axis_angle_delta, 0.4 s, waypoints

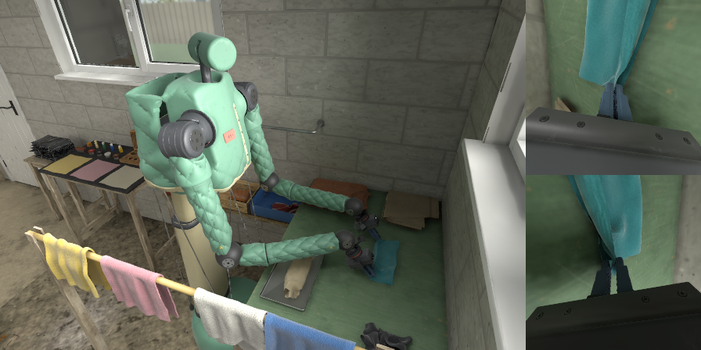R 772 -10 826, 63 0 -78, 78 0 63, 10. L 769 235 826, 63 0 -78, -78 0 -63, 3. Base. Camera 758 -1065 1974, -35 77 -53, 92 38 -6

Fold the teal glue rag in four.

right position: -0.2 -0.1 -0.1; rotation: -0.23 -0.97 0.02 1.3; gripper: 0.8
left position: -0.6 0.2 -0.1; rotation: 0.16 -0.99 -0.01 1.4; gripper: 0.4
base: 0.0 0.0 0.0
